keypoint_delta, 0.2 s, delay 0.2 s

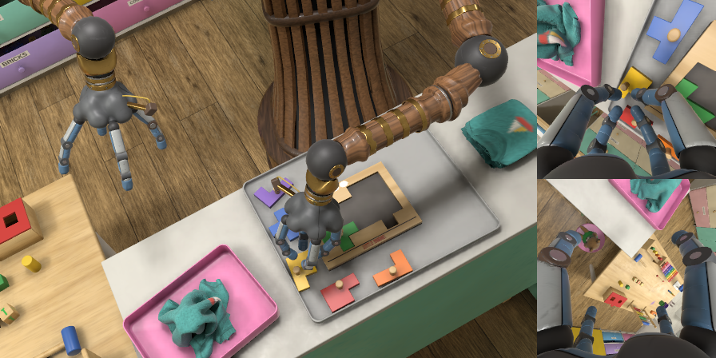R -526 1105 723, -16 91 -37, -86 -32 -40, 195, tips 0 -110 179, 109 0 179, 0 109 179, -109 0 179. L -127 1315 546, -26 91 -32, -13 29 95, 30, tips 0 25 179, 25 0 178, 0 -25 178, -24 0 178. Camera 2202, -14 86 49, 99 16 0

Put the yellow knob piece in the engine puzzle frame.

R500500500t500500500i500500500m500500500 L492510466492500527457500529t500500499i500500500m500500500r500500500
